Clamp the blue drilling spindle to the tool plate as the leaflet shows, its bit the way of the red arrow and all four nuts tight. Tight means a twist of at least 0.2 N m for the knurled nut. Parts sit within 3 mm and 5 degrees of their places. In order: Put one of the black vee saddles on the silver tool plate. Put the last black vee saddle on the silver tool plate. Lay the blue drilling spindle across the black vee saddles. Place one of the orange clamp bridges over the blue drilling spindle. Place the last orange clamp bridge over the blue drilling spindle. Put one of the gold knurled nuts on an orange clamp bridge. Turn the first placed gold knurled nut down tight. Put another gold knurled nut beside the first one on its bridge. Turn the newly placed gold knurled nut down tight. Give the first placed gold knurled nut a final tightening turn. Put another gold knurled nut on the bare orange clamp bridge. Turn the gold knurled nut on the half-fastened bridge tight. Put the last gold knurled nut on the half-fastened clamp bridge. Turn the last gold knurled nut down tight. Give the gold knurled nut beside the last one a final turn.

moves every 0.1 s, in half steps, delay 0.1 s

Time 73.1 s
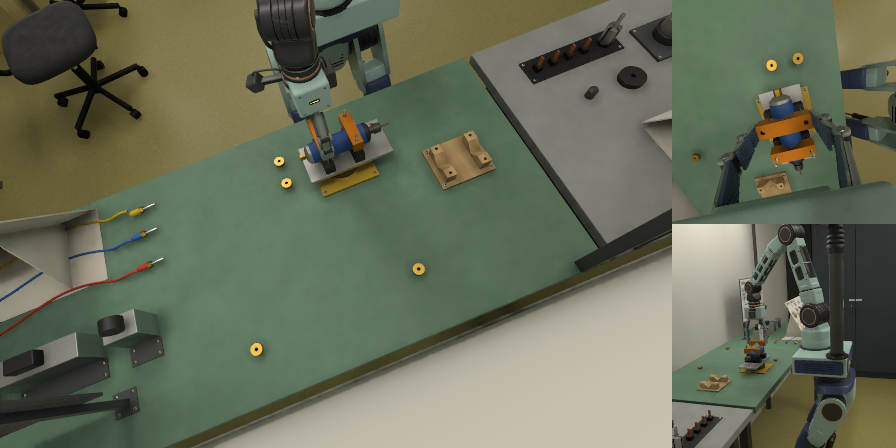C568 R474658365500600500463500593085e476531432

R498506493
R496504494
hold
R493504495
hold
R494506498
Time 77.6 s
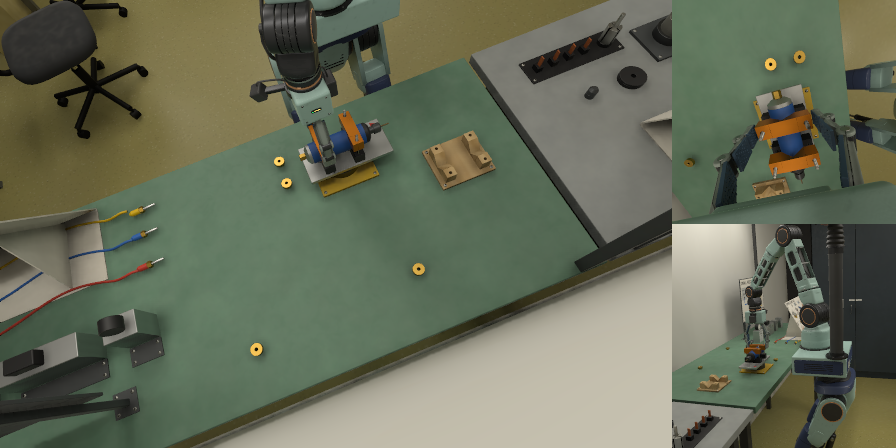C568 R474664365501600500463501593098e476532428

hold
hold
R500482500
R501464498
R505442491
R515434482502498501500
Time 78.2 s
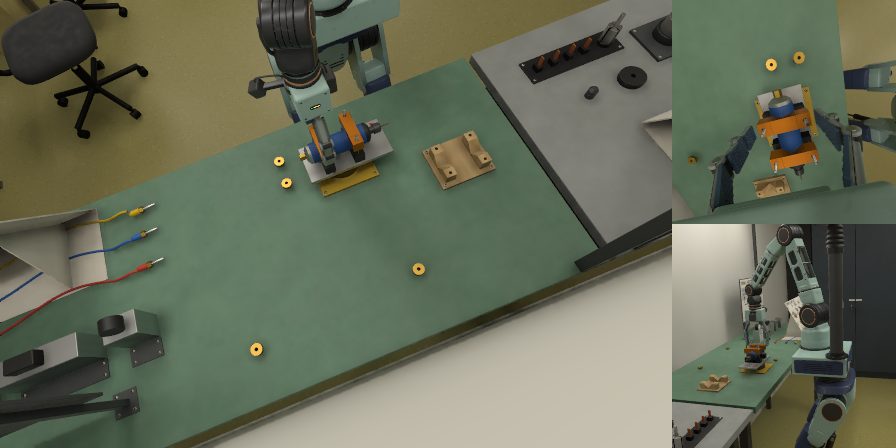C568 R474660365501600499463501593100e476531431

R537456449502496501500
R560492417502492501500
R574516403502490501500
R577520400500488500500
R576520402498488499500
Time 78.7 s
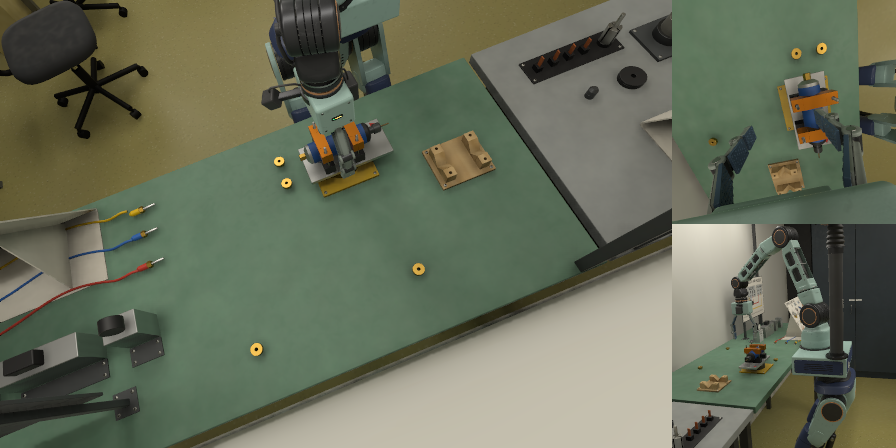C568 R486652350500600501458499591100e479534422

R575520401498488499500
R575520401498488499500
R576520402496488499500
R575522401496488499500
R572528402498488499500
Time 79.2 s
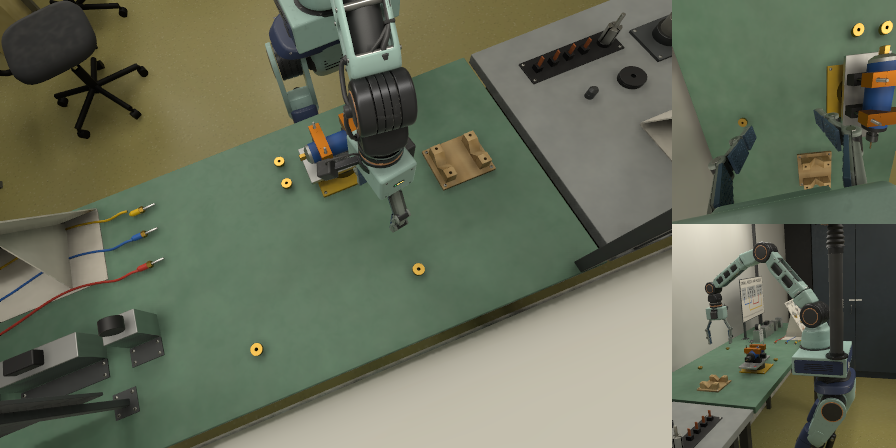C568 R506657323500600501448499586100e487550400

R567546411498490499500
R557566427496490499500
R539578450496492499500
R520578473
R508562488496498499500
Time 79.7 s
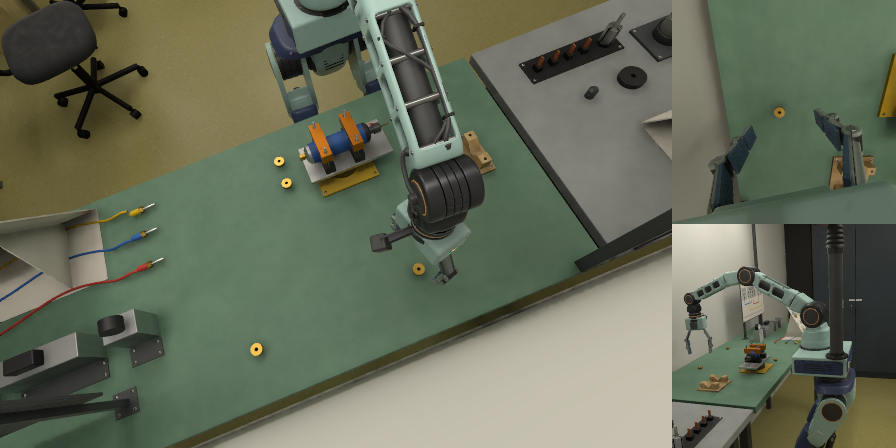C568 R522671303499600501441499580100e496575382

R502540494
R500518500
hold
R500500500
hold
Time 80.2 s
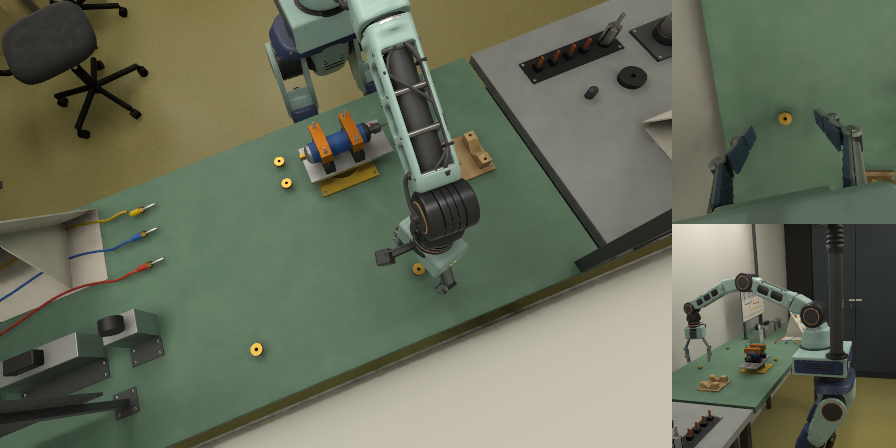C568 R523681301500600500440500580100e497580379

R498502499500500500460
R500510500500500500460
R501520503500500500460
R501530503
R499532502
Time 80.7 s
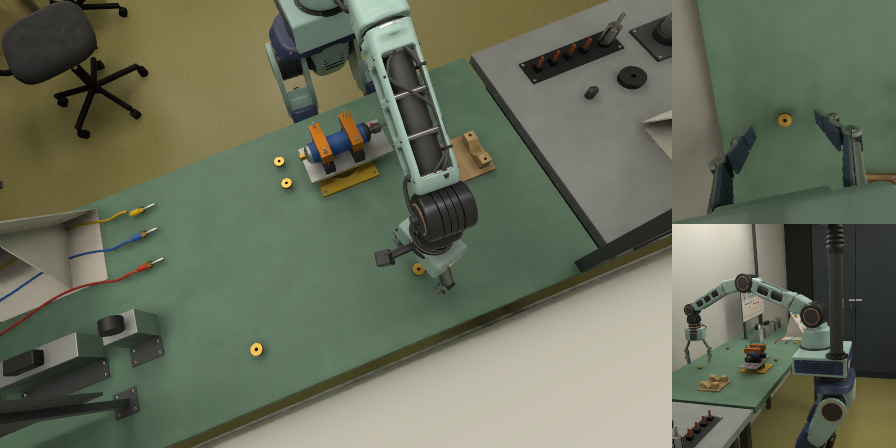C568 R523683301500600500440500580100e497581379

R499530502500500500460
R500522500500500500460
R500510500500500500465
hold
hold
